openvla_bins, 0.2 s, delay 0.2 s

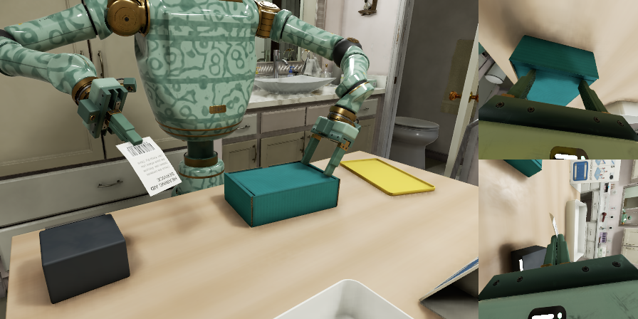R -198 -35 599, 69 68 -25, 46 -68 -58, 0. L 199 15 817, -43 90 9, 42 29 -86, 84. Base. Camera 372, 0 -94 -33

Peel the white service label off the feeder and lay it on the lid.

167 122 148 128 92 115 0 128 128 128 128 128 128 195 128 128 128
